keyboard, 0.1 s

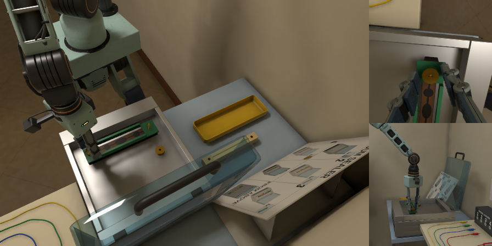R -232 637 372, 0 100 1, -77 0 63, 37. Base. Camera 805, 3 81 58, 100 -4 0

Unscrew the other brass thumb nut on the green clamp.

> s1 e13
